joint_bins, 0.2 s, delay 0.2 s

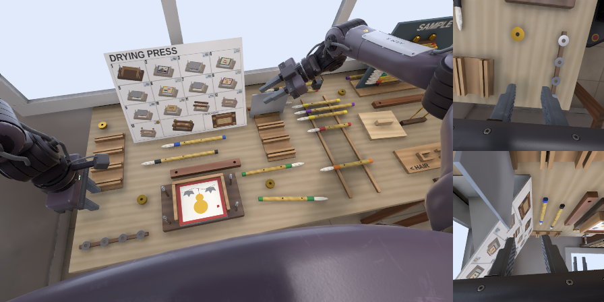R joints 81 45 -101 54 -51 55 19, 608 -242 937, 6 79 -61, -99 0 -10, 35. L joints 116 65 -131 127 -70 -1 -122, 362 269 932, -1 0 -100, -100 0 1, 35. Torso joints 761. Base. Head -12 59. Camera 123 -14 1456, 50 -10 -86, -20 -98 0

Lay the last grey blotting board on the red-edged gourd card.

125 111 108 98 142 154 142 82 128 128 128 128 128 128 128 80 128 128 128 128 128 128
